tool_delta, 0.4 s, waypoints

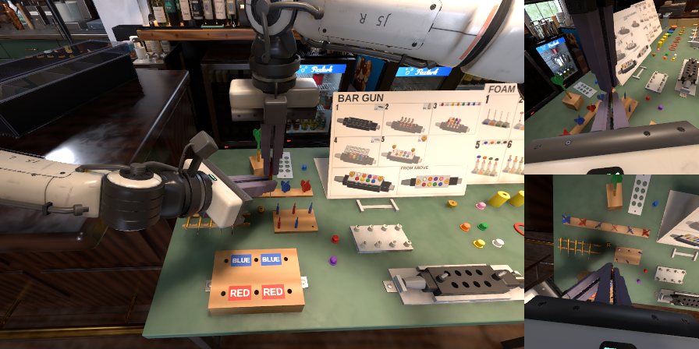R 18 287 321, 0 100 0, 100 0 4, 6. L 12 329 314, 65 50 57, 66 0 -75, 7. Base. Camera 1350, 0 69 72, 100 0 0

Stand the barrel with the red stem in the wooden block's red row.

R500499500500499610494 L500500500500500500493 B500500500
